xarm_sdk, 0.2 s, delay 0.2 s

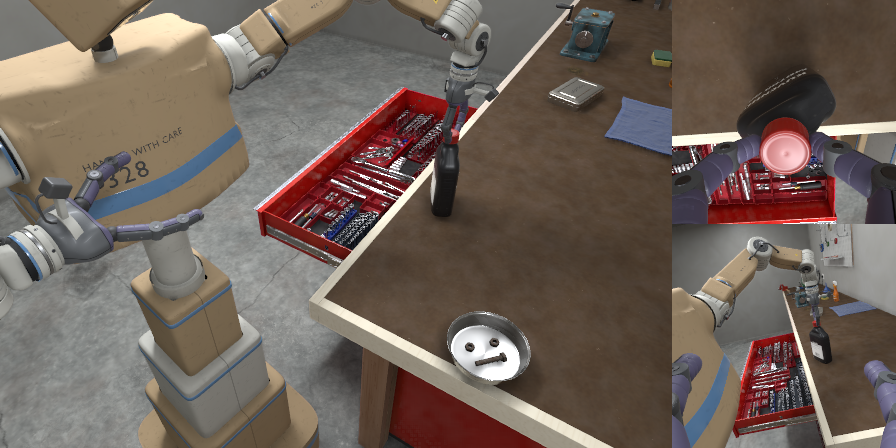R 300 -103 459, -12 99 -7, 96 10 -25, 125, tips 0 -71 147, 0 70 147. L 344 632 226, 1 -1 -100, 13 -99 1, 32, tips 0 26 146, 0 -23 146. Camera 823 -312 849, -51 54 -67, 74 67 -1
right.set_servo_cartesian([300.1, -102.9, 458.7, -106.6, -75.1, 23.0])
right.set_gripper_position(843)
right.move_thumb(0.0, -71.2, 146.5)
right.move_index(0.0, 70.4, 147.2)
left.set_servo_cartesian([343.6, 632.1, 226.3, 179.6, -0.5, 7.3])
left.set_gripper_position(215)
left.move_thumb(0.0, 25.6, 145.5)
left.move_index(0.0, -22.9, 146.1)

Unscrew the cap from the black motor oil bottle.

right.set_servo_cartesian([310.7, -69.9, 422.3, -104.0, -53.0, 19.7])
right.set_gripper_position(627)
right.move_thumb(0.0, -56.3, 146.2)
right.move_index(0.0, 51.4, 147.0)
left.set_servo_cartesian([344.7, 609.3, 249.1, 180.1, -0.2, 5.8])
left.set_gripper_position(105)
left.move_thumb(0.0, 1.8, 136.5)
left.move_index(0.0, 11.1, 130.1)
